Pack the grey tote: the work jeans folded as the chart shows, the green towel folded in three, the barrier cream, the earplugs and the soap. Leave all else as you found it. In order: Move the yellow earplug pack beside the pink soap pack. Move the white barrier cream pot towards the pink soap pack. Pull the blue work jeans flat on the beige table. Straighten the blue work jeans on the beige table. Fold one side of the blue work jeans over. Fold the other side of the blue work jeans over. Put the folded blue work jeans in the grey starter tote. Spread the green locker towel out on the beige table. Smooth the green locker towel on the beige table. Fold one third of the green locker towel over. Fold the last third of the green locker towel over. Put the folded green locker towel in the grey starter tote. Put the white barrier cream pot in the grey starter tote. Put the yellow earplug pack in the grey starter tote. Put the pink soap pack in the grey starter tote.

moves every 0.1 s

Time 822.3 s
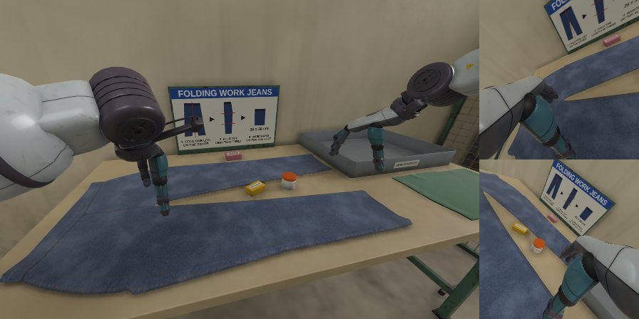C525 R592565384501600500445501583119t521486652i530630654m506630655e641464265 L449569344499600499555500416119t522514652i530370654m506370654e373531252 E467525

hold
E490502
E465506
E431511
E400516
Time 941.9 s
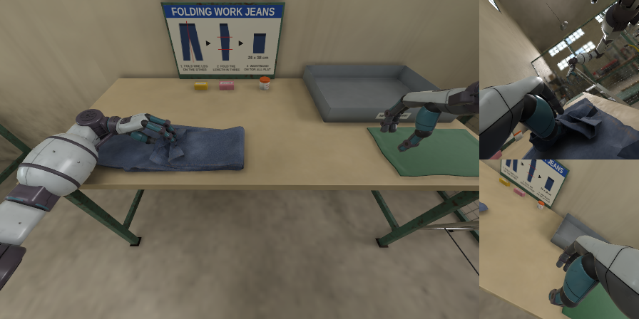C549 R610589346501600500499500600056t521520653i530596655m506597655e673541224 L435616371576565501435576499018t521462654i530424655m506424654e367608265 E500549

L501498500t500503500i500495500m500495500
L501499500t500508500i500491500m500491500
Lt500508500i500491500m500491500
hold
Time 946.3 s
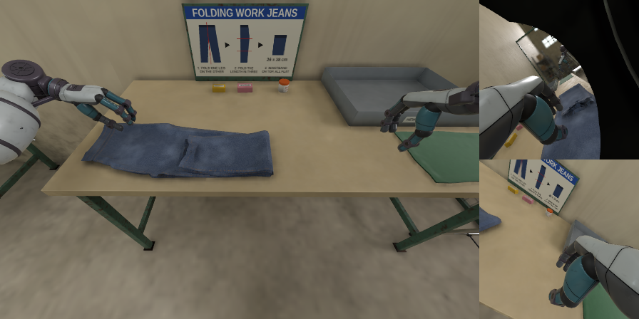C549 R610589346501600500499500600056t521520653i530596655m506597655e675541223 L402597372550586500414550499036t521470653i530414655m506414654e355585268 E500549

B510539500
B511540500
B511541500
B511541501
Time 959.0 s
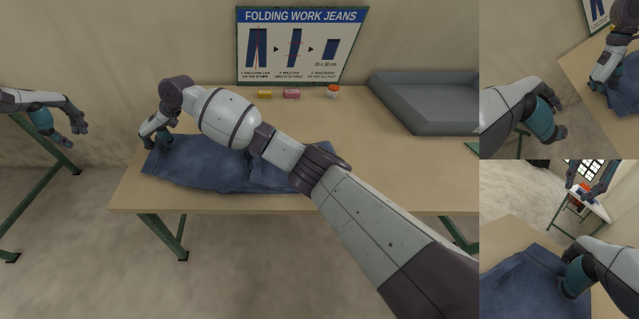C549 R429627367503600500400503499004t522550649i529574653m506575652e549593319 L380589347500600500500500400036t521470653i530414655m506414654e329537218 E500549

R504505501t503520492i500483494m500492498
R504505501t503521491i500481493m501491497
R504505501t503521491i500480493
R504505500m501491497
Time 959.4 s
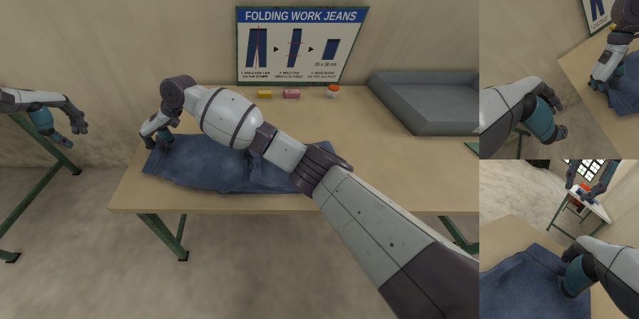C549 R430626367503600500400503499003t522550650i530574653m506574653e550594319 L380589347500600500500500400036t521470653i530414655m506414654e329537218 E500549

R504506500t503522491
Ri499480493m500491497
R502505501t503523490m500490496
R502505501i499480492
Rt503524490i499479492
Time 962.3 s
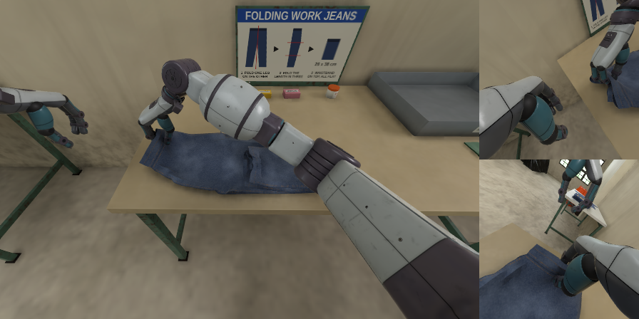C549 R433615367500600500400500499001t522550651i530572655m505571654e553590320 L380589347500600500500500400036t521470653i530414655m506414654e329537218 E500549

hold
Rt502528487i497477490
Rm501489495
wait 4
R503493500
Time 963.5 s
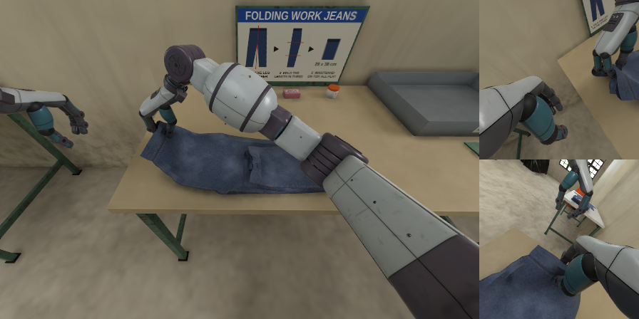C549 R437606367500600500400500499001t523550652i531571655m505570654e556587322 L380589347500600500500500400036t521470653i530414655m506414654e329537218 E500549

R521467499e518485505
R523467499499500501500e519487504
R525470499499500502500
R527469499499500502500
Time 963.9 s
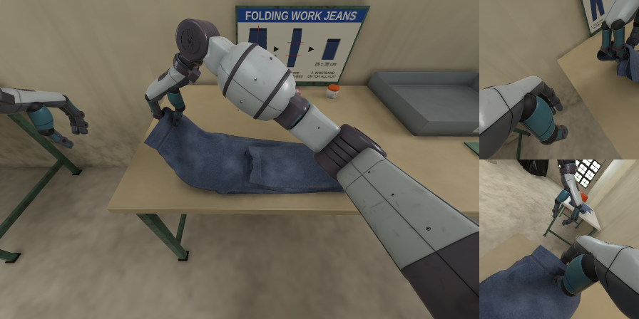C549 R447593367499600500400499499001t523550652i531571655m505570654e564582323 L380589347500600500500500400036t521470653i530414655m506414654e329537218 E500549

R529470499500500502500
R531470498500500503500
R532473498499500503500
R533475499499500503500
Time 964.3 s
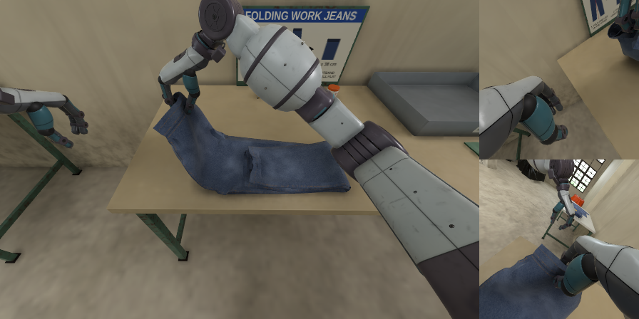C549 R461580366494600500400494499001t523550652i531571655m505570654e574580323 L380589347500600500500500400036t521470653i530414655m506414654e329537218 E500549

R534478499499500503500
R535481499500500503500
R536483499500500504500
R538485499499500506500
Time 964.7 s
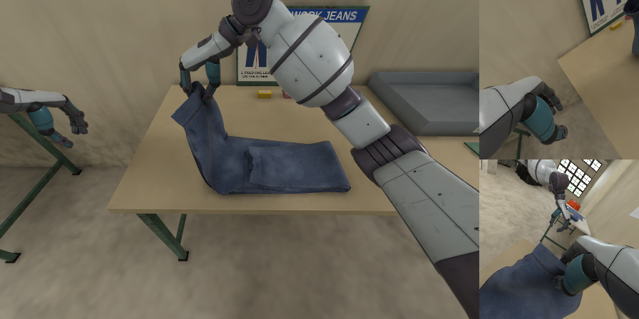C549 R475572366488599500401488499001t523550651i531571655m505570654e585580320 L380589347500600500500500400036t521470653i530414655m506414654e329537218 E500549

R540486498499500507500e532505487
R541488499499500506500e533505485
R541490499500500506500e531506484
R541493499500500507500e530510482
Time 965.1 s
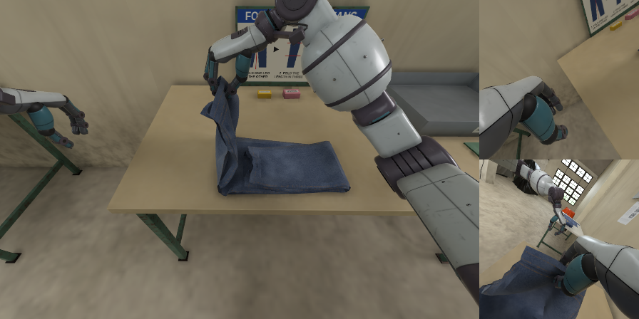C549 R491568366478598500402478500000t523550651i531572655m505570654e598583314 L380589347500600500500500400036t521470653i530414655m506414654e329537218 E500549

R541496498499500507500
R541500499499500507500
R541504499500499507500t503528488
R540509499500499507500
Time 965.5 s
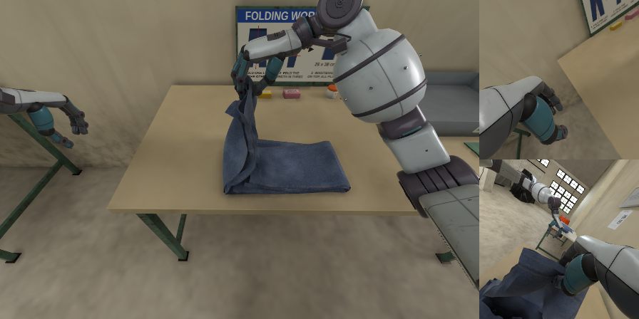C549 R508568365468595500405468499000t523550651i531572655m505570654e610589305 L380589347500600500500500400036t521470653i530414655m506414654e329537218 E500549

R540512499499500508500
R540516499499500508500m501489495
R540518499499500508500
R539519499500500507500
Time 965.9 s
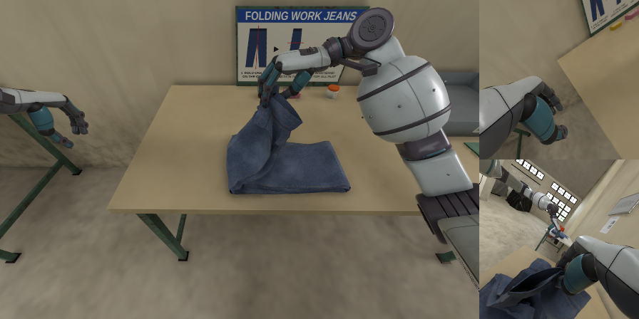C549 R524574365457590500410457500000t523551651i531572655m505571654e620597293 L380589347500600500500500400036t521470653i530414655m506414654e329537218 E500549

R538520499500500507500
R536520499500500507500i498476490
R535520499499500507500e514512475
R534521499499500506500e513511476
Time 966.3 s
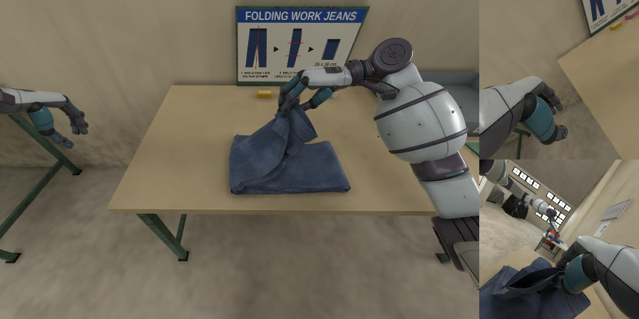C549 R539583364447585500415447500000t523551651i531572655m505571654e627604282 L380589347500600500500500400036t521470653i530414655m506414654e329537218 E500549

R533523499500499506500t503528487e511511477
R532525499500499506500
R532526499499500506500
R531528499499500505500
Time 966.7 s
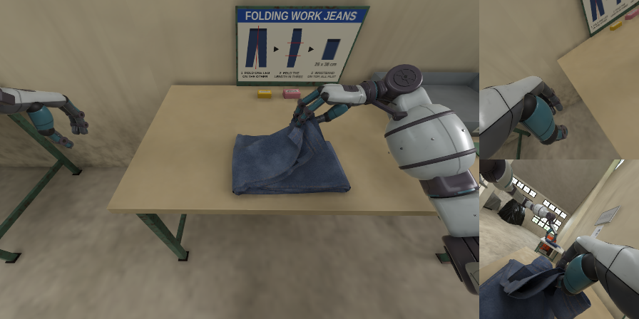C549 R550591364440580500420440500000t522551651i531572656m505571655e631609272 L380589347500600500500500400036t521470653i530414655m506414654e329537218 E500549

R530529499500500505500
R526527499500500505500
R522525499500500504500
R516519499500499503500i498475489
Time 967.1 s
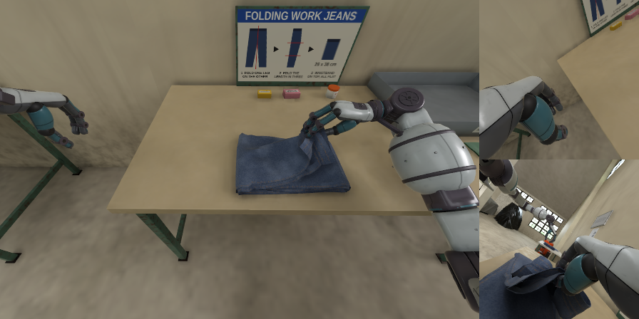C549 R562604363434575500425434500000t522551651i531572656m505571655e631614265 L380589347500600500500500400036t521470653i530414655m506414654e329537218 E500549

R512513500500500502500
R506507500
hold
hold
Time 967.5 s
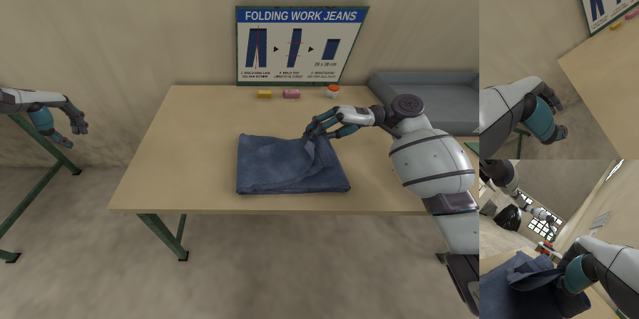C549 R564606363433574500426433500000t521551651i527573655m505571655e631615264 L380589347500600500500500400036t521470653i530414655m506414654e329537218 E500549

hold
hold
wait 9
R502502499499500501500
R504505499
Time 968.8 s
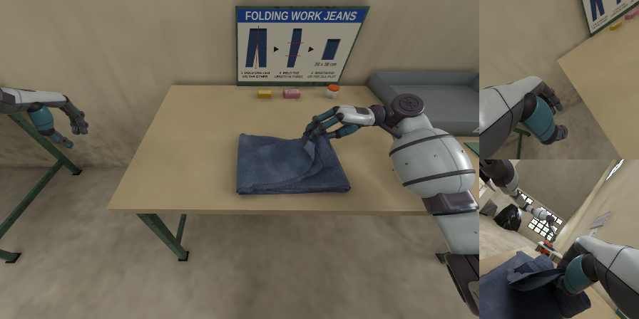C549 R564606363433574500426433500000t521551651i527573655m505571655e631615264 L380589347500600500500500400036t521470653i530414655m506414654e329537218 E500549

R506508499500500502500
R508509499
R508510498500499502500
R508509498500499502500
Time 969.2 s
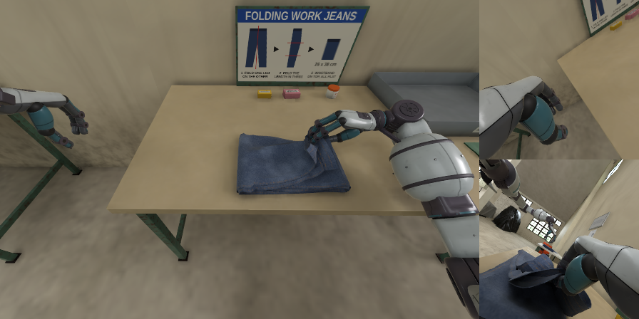C549 R567610363431572499428431500000t521551651i527573655m505571655e631616262 L380589347500600500500500400036t521470653i530414655m506414654e329537218 E500549

R506507499
R505505500500500501500
hold
hold
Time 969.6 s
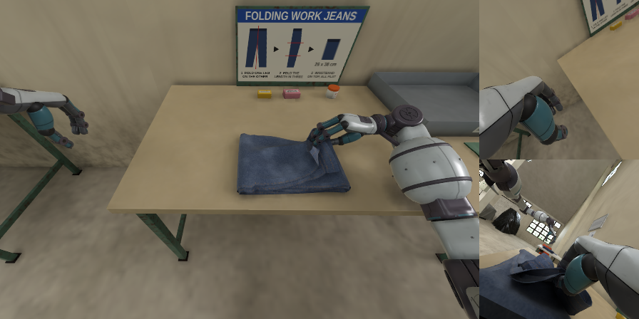C549 R569612362429571499429429499000t521551651i527573655m505571655e630617261 L380589347500600500500500400036t521470653i530414655m506414654e329537218 E500549

hold
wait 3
R499500500t504524490i502477491m501489495
R498499500t502512496i502486495m501494497
R498498499t500496501i501497498m501501499
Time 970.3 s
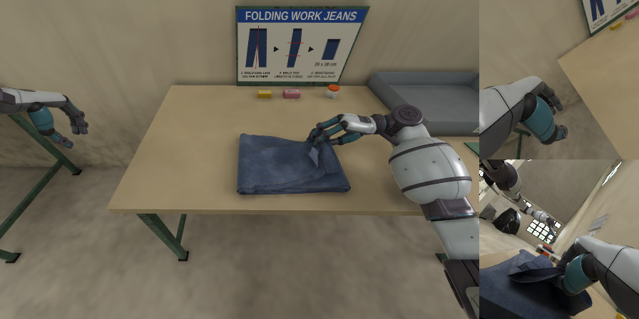C549 R568612363430571499429430499001t522551652i530573656m505571655e630617261 L380589347500600500500500400036t521470653i530414655m506414654e329537218 E500549

R498497499t499493502i500499499m500501500
Rt499490502i500503499m500504500
R498498500t500494501i500502500m500502500
R498498500t500493500i500505500m500504500
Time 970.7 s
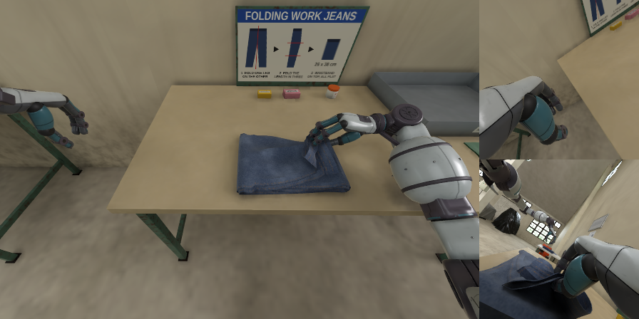C549 R568611362430571499429430500013t521541654i530574654m506574654e630617261 L380589347500600500500500400036t521470653i530414655m506414654e329537218 E500549

R498498500t500497499i500501500m500501500
R498498500t500495499i500503500m500504500
R498498500t500498499i500501500m500502500
R498498500500501500500t500495500i500505500m500505500
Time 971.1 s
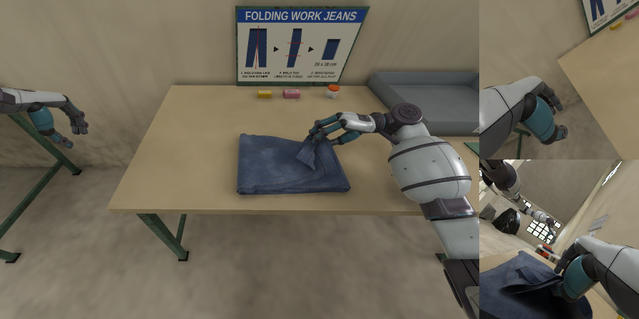C549 R567610362430571499429430500022t521535653i530577654m506578654e630617262 L380589347500600500500500400036t521470653i530414655m506414654e329537218 E500549

R498498500t500492500i500507500m500507500e503498499
Rt500490500i500509500m500508500
Ri500506500
hold
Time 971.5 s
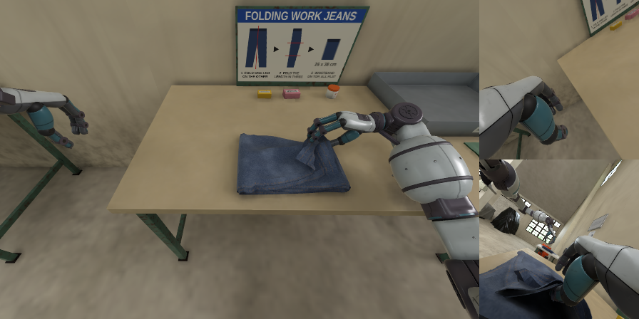C549 R566610362430571500429430500040t521525653i530585654m506586654e631617261 L380589347500600500500500400036t521470653i530414655m506414654e329537218 E500549

hold
Rt500501500
Rt501502500
Rt501504500
hold
R505500500t500504500
R511499500500500499500t500503500
R518499500t500503500
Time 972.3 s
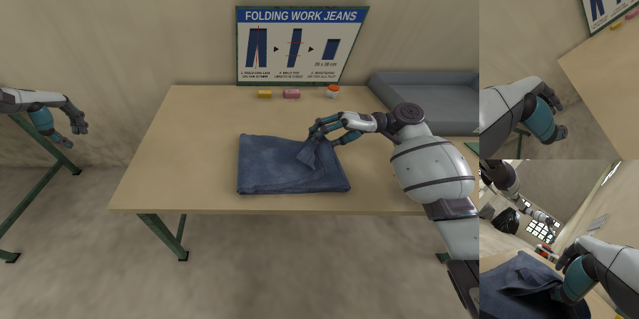C549 R568610362430571500429430500037t522529653i530586654m506586654e631616261 L380589347500600500500500400036t521470653i530414655m506414654e329537218 E500549

R522499500500499498500
R525500501t499502500
R526498501500500498500t499501500
R527499500500500498500
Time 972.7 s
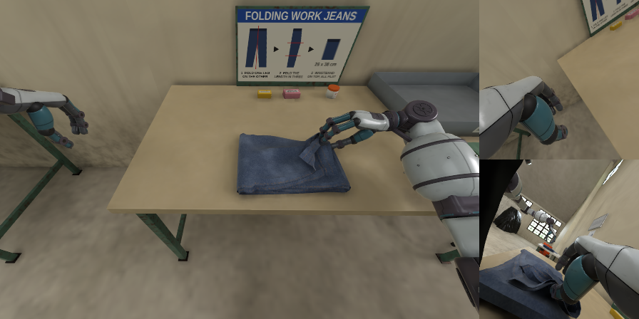C549 R578609363431573499427431500035t521531653i530586654m506586654e634613261 L380589347500600500500500400036t521470653i530414655m506414654e329537218 E500549

R526498499500500497500t500499500
R525497500500500495500e513485500
R524494499500500492500
R523490499500500490500
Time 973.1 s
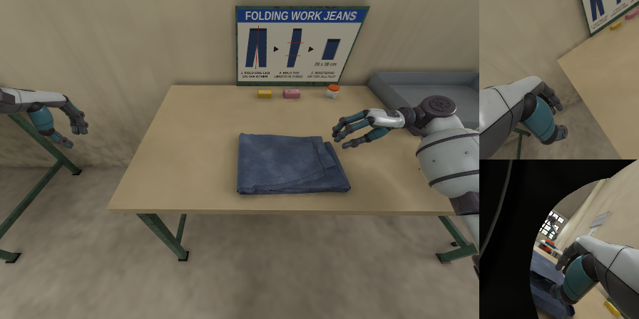C549 R589608363436577500423436499036t521530653i530586654m506586654e639608261 L380589347500600500500500400036t521470653i530414655m506414654e329537218 E500549

R522487498500500489500
R521483497500500489500
R521480497500500490500
R518481497500500491500
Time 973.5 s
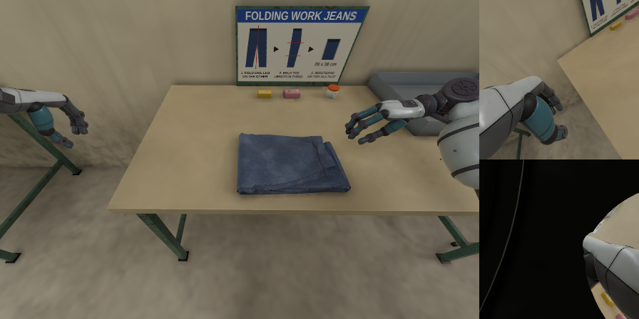C549 R599602362448586500414448499036t521530653i530586654m506586654e645599262 L380589347500600500500500400036t521470653i530414655m506414654e329537218 E500549

R515481497500500492500
R511486498500500493500
R508489499500500495500
R505495499
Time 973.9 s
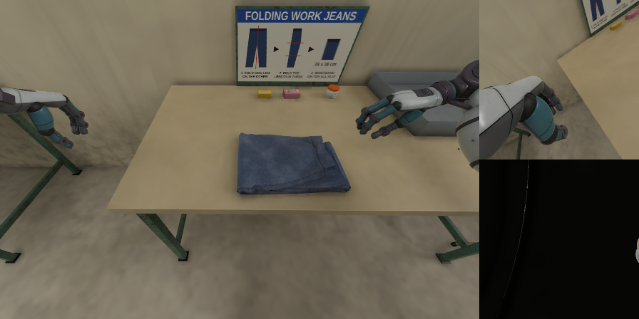C549 R604596361457590500410457499036t521530653i530586654m506586654e648594262 L380589347500600500500500400036t521470653i530414655m506414654e329537218 E500549

hold
hold
hold
Re505493498
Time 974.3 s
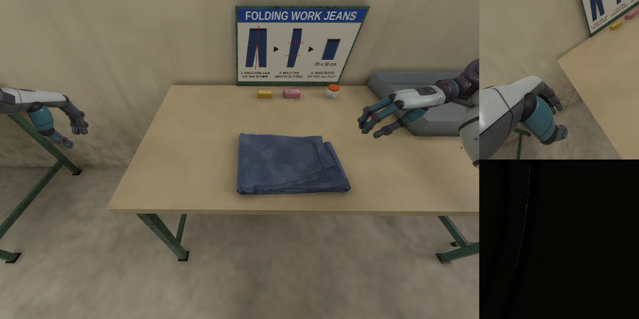C549 R605596361458591500409458499036t521530653i530586654m506586654e648593262 L380589347500600500500500400036t521470653i530414655m506414654e329537218 E500549

Re512483494
R500499500e516476493
Re517473492
Re516473492
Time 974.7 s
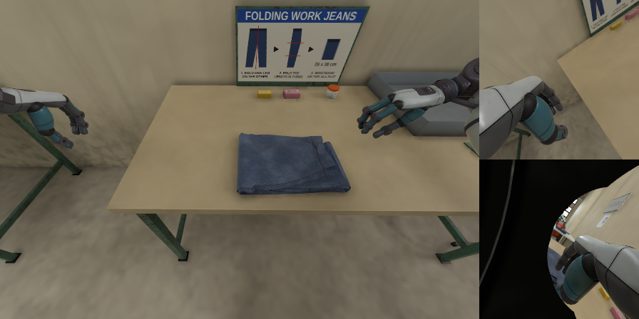C549 R604596361458591500409458499036t521530653i530586654m506586654e654585260 L380589347500600500500500400036t521470653i530414655m506414654e329537218 E500549

Re514474493
Re512475494
Re511475494
R501500500e509477496
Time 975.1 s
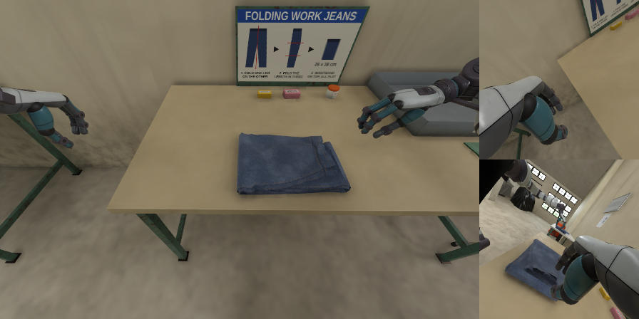C549 R604596361458591500409458499036t521530653i530586654m506586654e659574258 L380589347500600500500500400036t521470653i530414655m506414654e329537218 E500549

Re508478497
Re507479497
Re507478497
Re506479497
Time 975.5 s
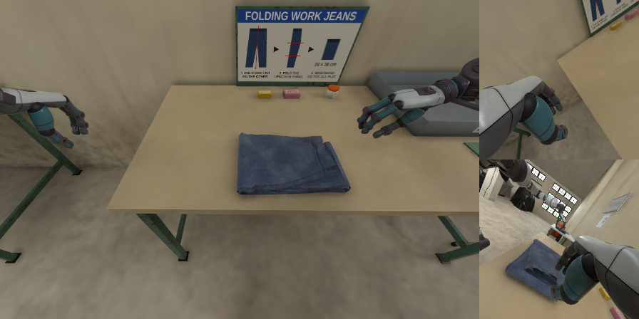C549 R604596361457590500410457499036t521530653i530586654m506586654e662565257 L380589347500600500500500400036t521470653i530414655m506414654e329537218 E500549

Re505481498
Re504482498
Re503483499
Re502484501
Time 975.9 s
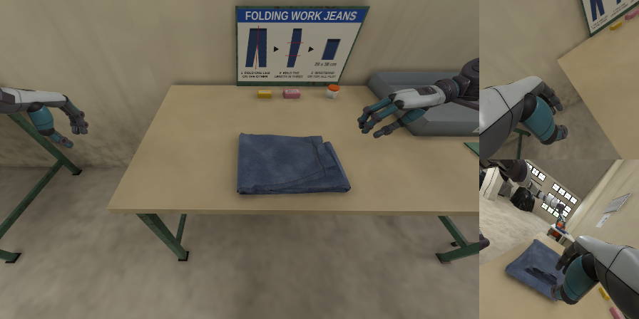C549 R604596361457590500410457499036t521530653i530586654m506586654e664557257 L380589347500600500500500400036t521470653i530414655m506414654e329537218 E500549

Re502485501
R501500500e502485501
Re502484500
R500499500500500499500e502483499
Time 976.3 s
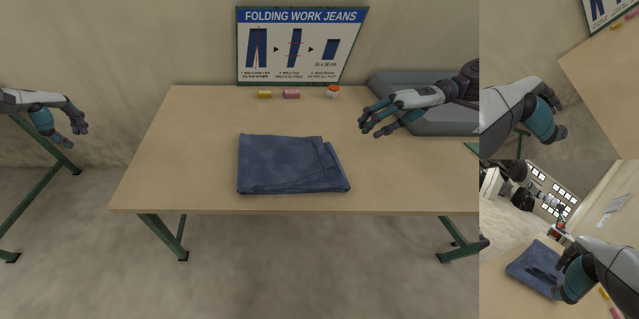C549 R604596361457590500410457499036t521530653i530586654m506586654e665551257 L380590347500600500500500400036t521470653i530414655m506414654e329537218 E500549

R500500500e501485501
Re501486500
hold
hold
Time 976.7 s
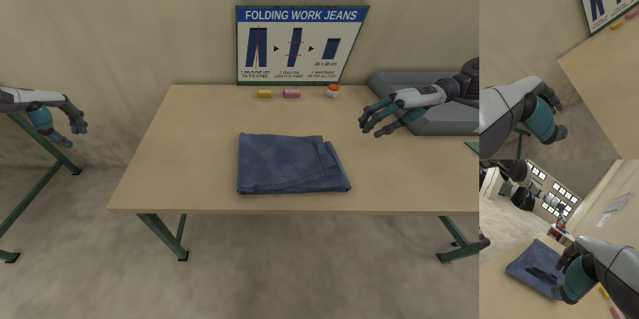C549 R604595361458591500409458499036t521530653i530586654m506586654e665545257 L380589347500600500500500400036t521470653i530414655m506414654e329537218 E500549

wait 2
R500500500
hold
Rt500499500i500501500m500501500 L504500500500501500500t500501500i500499500m500499500
R499500500 L510500501500504500500
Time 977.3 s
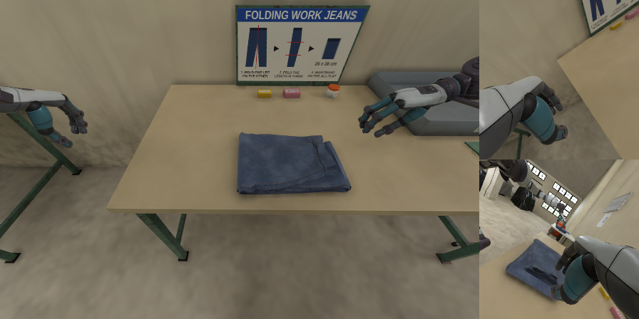C549 R604595361458591500409458499036t521530653i530586654m506586654e665545257 L381589347500600500500500400036t521470653i530414655m506413654e329537218 E500549

R498500500500500499500t500497500i500502500m500502500 L519500502501508500500t500503500i500498500m500498500
R496500500500501498500i500502500m500502500 L527501502501511499500i500498500
R495501499500501498500t500497500i500503500m500503500 L534501503501513499500t500503500i500497500m500497500e502519516
R494501499500501498500t500498500m500503500 L538501503501515499500t501503500e504526520
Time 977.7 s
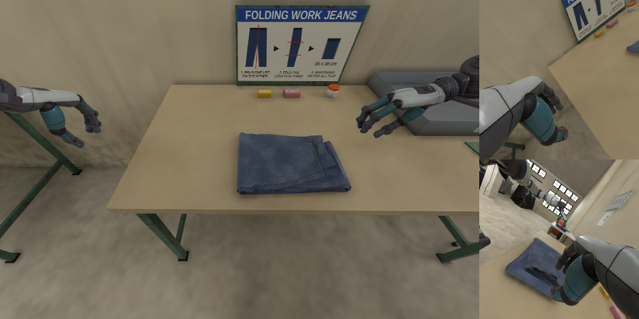C549 R603595361460592500408460500041t521527653i530589654m506589655e665545257 L391589348501600501486501401041t521473653i530411655m506411654e329544222 E500549

R494501499500500497500t500497500i500503500m500503500 L540501504501516500500i500497500m500497500e505529523
R494502499500500497500t500497500i500503500m500503500 L541503503500516499500t500503500i500497500m500497500
R493501499500501497500t500497500 L541501504501516499500
R493501499t500496500i500503500m500503500 L542502503501516499500t500504500i500497500m500497500
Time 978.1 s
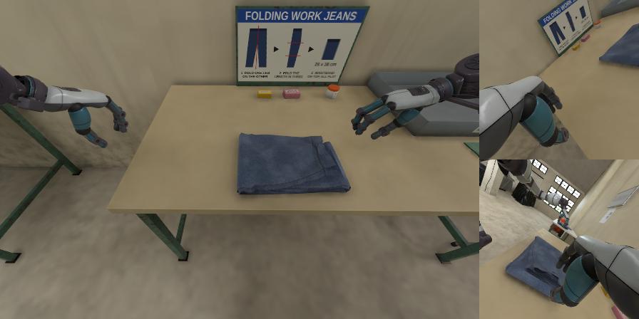C549 R601597360464593500407464501048t521524653i530592654m505593655e665544257 L408590350502600502463503407048t521476653i530408655m506407654e332556233 E500549

R493502498500501498500 L543503503501516499500
R492503498501500498500t501496500i500504500m500504500 L543502503501516499500t500504500i500496500m500496500
R492503498501500497500i500502500m500502500 L543503503501515499500t500502500i500498500m500498500
R492503498500501497500t500496500i500504500m500504500 L544503503501515499500t500504500i500496500m500496500
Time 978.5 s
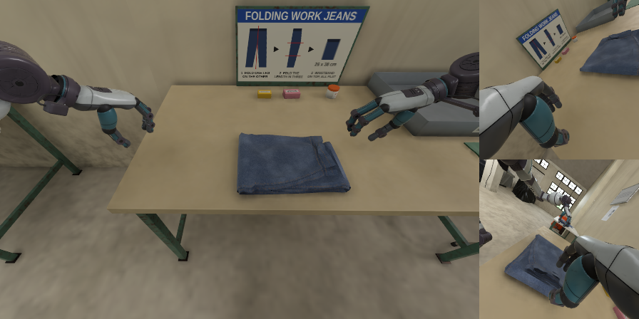C549 R598598360466594501406466501055t521520653i530596655m505596655e665544256 L424591351503600503445504416055t521479653i530404655m506404655e337569246 E500549

R491503498500501498500t500498500i500502500m500502500 L544504503501516499500t500502500i500498500m500498500
R491503498500501498500t500496500i500504500m500504500 L544504504501516499500t500504500i500496500m500496500
R491504498500500498500t500498500i500502500m500502500 L545505503500516500500t500502500i500498500m500498500
R490504498500500497500t500496500i500504500m500504500 L545504503501516499500t500505500i500496500m500496500e524517534
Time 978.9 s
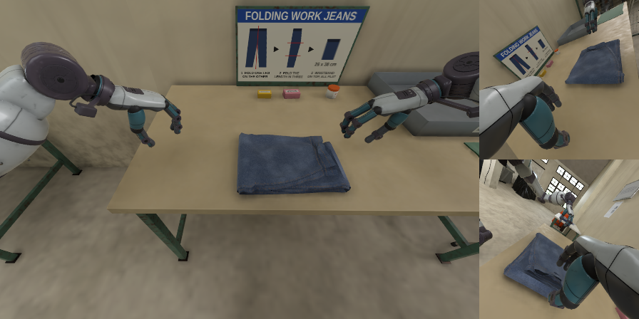C549 R594599359470595501405470502062t521517653i530599655m505600655e665544256 L442593352504600504428506431062t521483653i530401655m506401655e346579260 E500549

R490504498500501497500t500498500i500502500m500502500 L545505503501516499500t500502500i500498500m500498500
R490503497500501497500t500496500i500504500m500504500 L545504503501515499500t500504500i500496500m500496500
R490504497500501497500 L546505503501515499500
R490505498500500497500 L547508503501516498500
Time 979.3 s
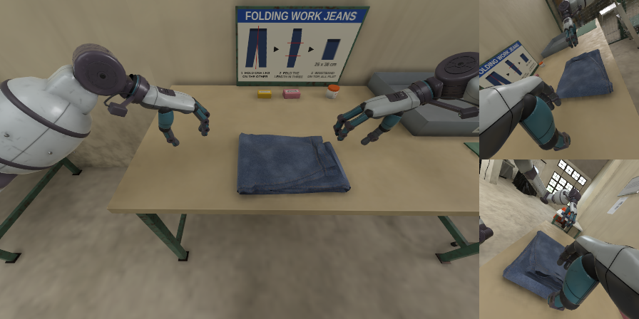C549 R590601358475597501403475503070t521513653i530603655m505604655e665544257 L464595354506600504413507452070t521487653i530397655m505396655e358586274 E500549

R489507497500500497500e499497503 L548511503501516497500
R487508497500500497500 L548514503500515497500
R486508497500500496500 L549515503500515498500
R486508496500500496500 L550516503501515498500
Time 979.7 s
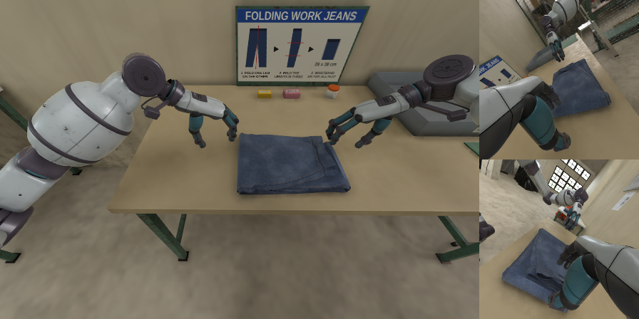C549 R585604356480598501402480503072t521512653i530604655m505604655e665543258 L484600355510599502404510473071t521488653i530396655m505396655e372593286 E500549

R487508497500500496500 L547517502501515498500
R488508497500500497500 L542517502501513498500
R490506497500500498500 L534513502501510498500
R492505497500500498500 L526510502501507498500
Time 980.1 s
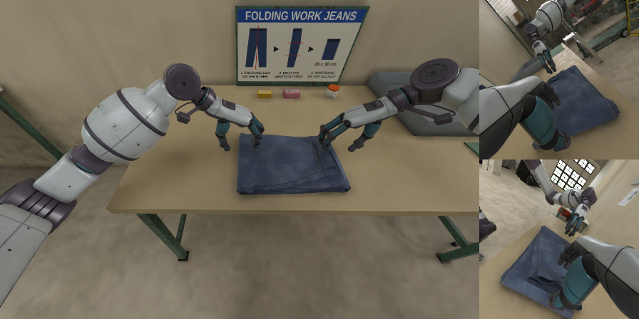C549 R580607355485599500401485503072t521512653i530604655m505604655e664544260 L502607356513599501401513491071t521488653i530396655m505396655e386598294 E500549

R495503498 L516505501501505499500
R498501499 L507502500
hold
hold
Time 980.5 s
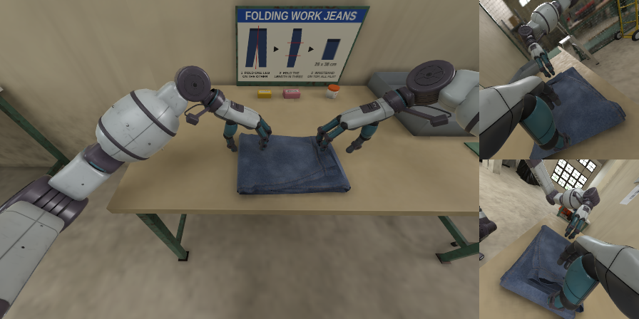C549 R579608354486599500401486503072t521512653i530604655m505604655e664544260 L506608357513599501401513496071t521488653i530396655m505396655e390599296 E500549

L499500500
R500502500t500499500 L499502500t500501500
R501506500 L499505500e497500498
R502510500t500499500i500501500m500501500 L499510500t501502500i500499500m500499500e497501497
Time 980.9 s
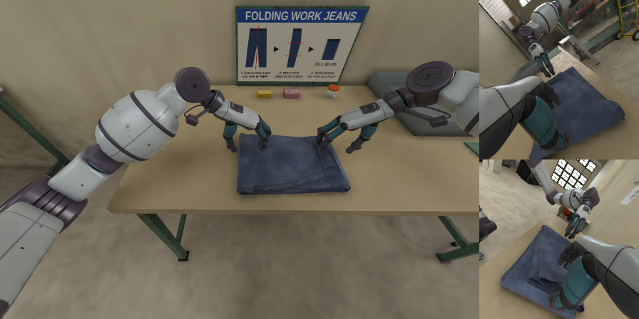C549 R579609354486599500401486503072t521512653i530604655m505604655e664544260 L506609357514599501401514496072t521488653i530396655m505396655e389599296 E500549

R503514501 L498513500
R504517501t500498500i500502500m500502500 L498516499499500499500t500502500i500498500m500498500
R505520500 L498518499t500501500
R504519500i500502500e499502502 L498518500t500501500i500498500m500498500
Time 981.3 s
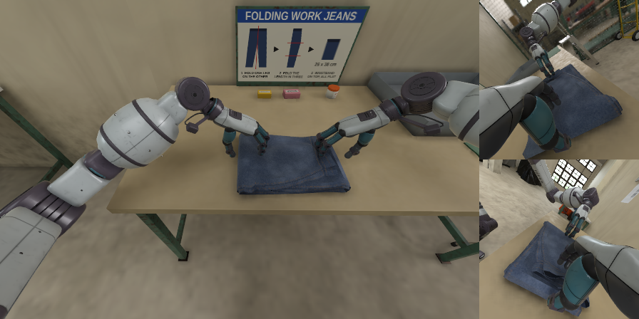C549 R581616354486599500401486503075t521510653i530606655m505606655e664546260 L505615356515599500401515496075t521490653i530394655m505394654e388602293 E500549

R504517500 L498516500t500501500
R503513500t500499500m501501500 L498513500
R502510500 L499509500t500501500
R501506500 L499505500
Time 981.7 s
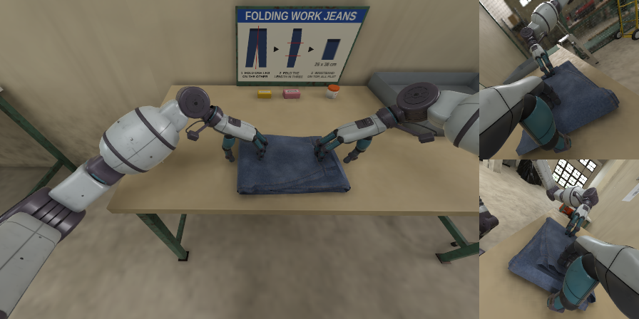C549 R582622354486599500401486503077t521509653i530607655m506607655e664547260 L505621356515599500401515496077t521491653i530393655m505393654e388604291 E500549

L500503500
R500501500
L500501500
Ri499501500m499501500
hold
